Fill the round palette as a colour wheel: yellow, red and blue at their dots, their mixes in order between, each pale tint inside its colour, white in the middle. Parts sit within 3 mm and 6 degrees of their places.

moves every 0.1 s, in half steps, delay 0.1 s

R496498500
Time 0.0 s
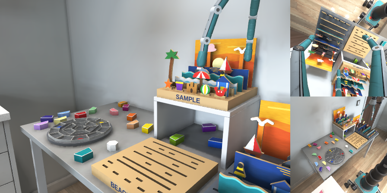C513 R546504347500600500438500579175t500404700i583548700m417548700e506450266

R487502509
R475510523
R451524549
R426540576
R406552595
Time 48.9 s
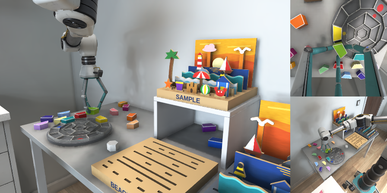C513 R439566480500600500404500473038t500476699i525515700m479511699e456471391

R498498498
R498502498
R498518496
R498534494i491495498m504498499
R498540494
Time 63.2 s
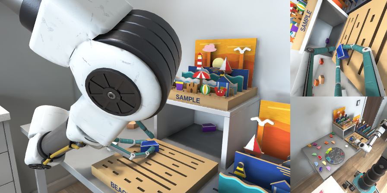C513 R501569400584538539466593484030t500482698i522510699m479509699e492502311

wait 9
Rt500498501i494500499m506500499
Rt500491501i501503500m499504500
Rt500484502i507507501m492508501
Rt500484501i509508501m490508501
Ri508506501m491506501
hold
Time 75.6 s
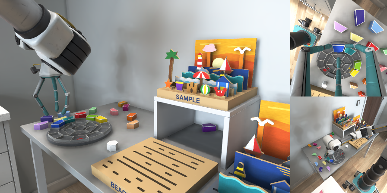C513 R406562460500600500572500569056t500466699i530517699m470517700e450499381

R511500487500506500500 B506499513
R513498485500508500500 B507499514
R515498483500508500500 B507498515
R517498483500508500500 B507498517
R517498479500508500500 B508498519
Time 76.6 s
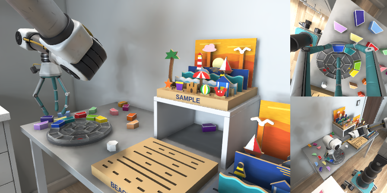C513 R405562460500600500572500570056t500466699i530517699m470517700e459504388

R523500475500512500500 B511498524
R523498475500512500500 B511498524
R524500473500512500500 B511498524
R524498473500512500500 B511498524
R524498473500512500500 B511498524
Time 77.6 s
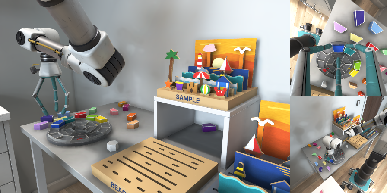C513 R405562461500600500572500570056t500466699i530517699m470517700e471510399

R519498477500510500500 B510498521
R517500479500510500500 B509498520
R517500479500510500500 B508499519
R515498479500510498500 B508499518
R515498481500508498500 B508498516
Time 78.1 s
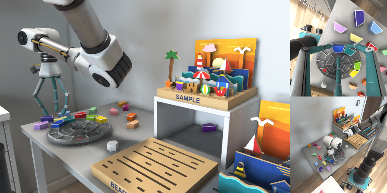C513 R405562460499600500572500570056t500466699i530517699m470517700e474512404

R513498485498508500500 B507498515
R513498485498506500500 B506499513
R511498485500506500500 B505499511
R509500488500506498500 B504499510
R507498490 B504499508
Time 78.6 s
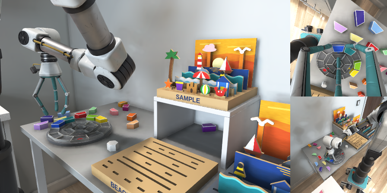C513 R406562460500600500572500570056t500466699i530517699m470517700e476514407

R504498492500504500500 B503499506
R502498494 B502500505
hold
hold
hold
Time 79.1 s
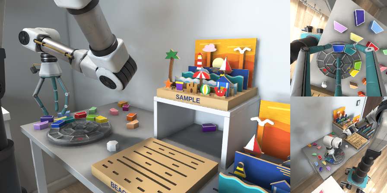C513 R406562460500600500572500569056t500466699i530517699m470517700e476514408

R490500507500482500500t500498500i502501500m498501500e515472525
R481504519500460500500e527440554
R468508538500426500500e521414579
R455514551500398500500e499414582
R447516559500378500500e476422577
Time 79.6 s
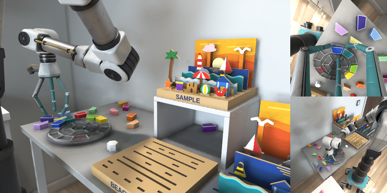C513 R402563464500600500551500586059t500464699i531518699m468518700e479503419

R440514563500370500500e460430568
R440510565500366502500e452434561
R442506565500366502500e445436557
R444502565502368502500e439450545
R446502561502374502500
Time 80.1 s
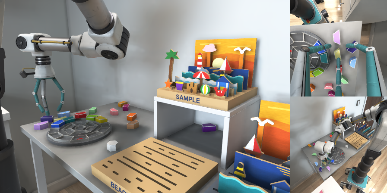C513 R391566477500600499462501592059t500464699i531518699m468518700e468489432

R455510549502398500500
R466520536502424500500
R481518519502456500500
R492510508
hold
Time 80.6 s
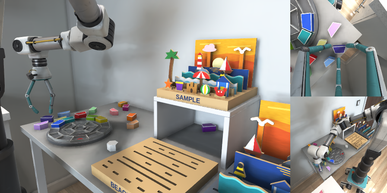C513 R383568486500600500416500555059t500464699i531518699m468518700e460485435

R498500498
hold
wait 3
R496498498
hold
hold
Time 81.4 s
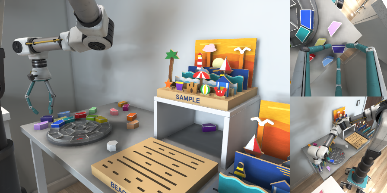C513 R383569486500600500416500553059t500464699i531518699m468518700e459485435

hold
hold
R500524500500498500500
R502548502
R502558500
R502546500
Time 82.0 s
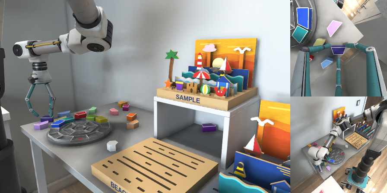C513 R383576486500600500415500553059t500464699i531518699m468518700e458488434

R500528500
hold
hold
R498500498
hold
hold
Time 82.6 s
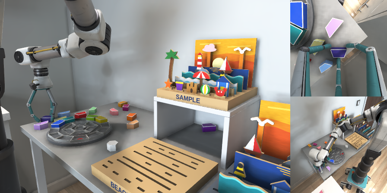C513 R383578486500600500415500553059t500464699i531518699m468518700e457489433

Rt500505500i495498500m505497500
Rt500511500i490495500m510494500
Rt500512500i490494500m511494500
Rt500501500i499499500m502499499
Rt500502499i495498499m507496498
Rt500503498i495499498m508495497
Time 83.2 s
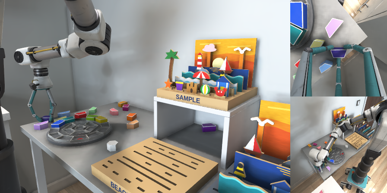C513 R383578486500600500415500553043t500472700i524513699m475514700e457489433

R498486498t500506499i493497498
R498464498m508496498
R505440490500508500500i495498499m508495498
R514424473500524500500i495499499
R529422446500550500500t500503499i495500499e564494496
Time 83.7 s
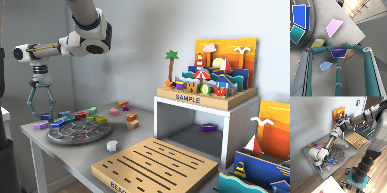C513 R384571485500600500418499557039t500475699i522511698m476514699e461488434

R547432411500578500500
R563452385498602500500
R570474370498614500500
R572490368498618500500
R570502370500618498500e577572412
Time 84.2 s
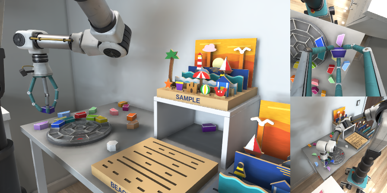C513 R395562466499600501463499593039t500475699i522511698m476514699e480496424

R561514387498604498500i495501500e570548428
R545524412498582498500e555528445
R527526443498552498500e536516464
R512520471498528500500e517510479
hold
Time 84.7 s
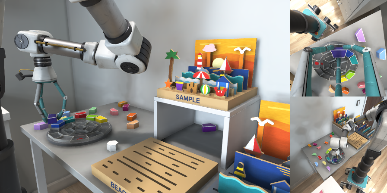C513 R406566447500600501523499597039t500475699i522512699m476514700e490504412

R498502496
R496498498500500498500
hold
hold
R498518500500502500500
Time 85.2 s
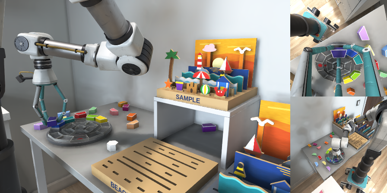C513 R406566446500600500526500597039t500475699i522512699m476514700e490504412

R498536500500504500500
R498544500t500502500i495502499m508494498
R496536500
R498526500
R498518500t500503499i496498499m509496498
